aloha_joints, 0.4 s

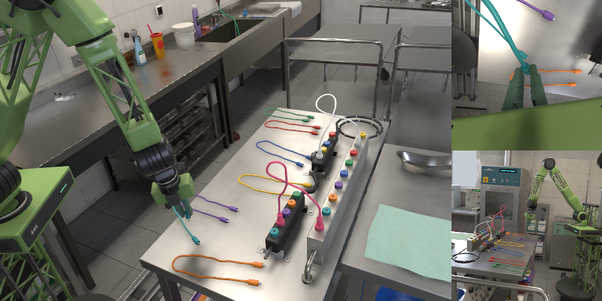R joints 7 35 133 63 9 14, 672 -46 120, 17 12 -98, 98 9 18, 13. Torso joints 774. Base. Camera 916 -822 829, -11 84 -53, 99 6 -12
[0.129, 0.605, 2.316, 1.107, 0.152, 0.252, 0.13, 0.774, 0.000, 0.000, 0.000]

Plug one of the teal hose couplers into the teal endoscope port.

[0.220, 0.638, 2.226, 1.465, 0.360, 0.301, 0.00, 0.774, 0.000, 0.000, 0.000]
